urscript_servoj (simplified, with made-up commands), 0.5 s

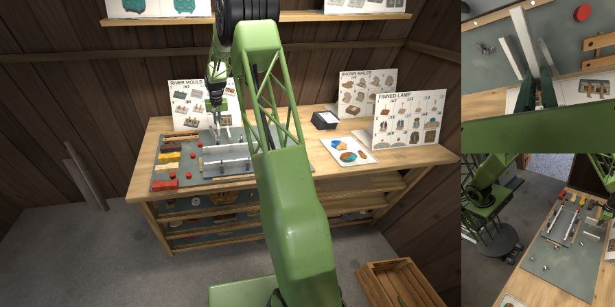R joints -8 41 92 0 47 8, 907 117 954, 0 0 -100, 0 100 0, 11. Torso joints 606. Base. Camera 23 182 1534, 73 -11 -67, -15 -99 0
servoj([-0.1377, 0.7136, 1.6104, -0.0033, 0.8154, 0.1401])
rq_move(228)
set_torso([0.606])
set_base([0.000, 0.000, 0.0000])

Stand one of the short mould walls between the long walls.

servoj([-0.2274, 0.5390, 1.8494, -0.0030, 0.7566, 0.2303])
rq_move(255)
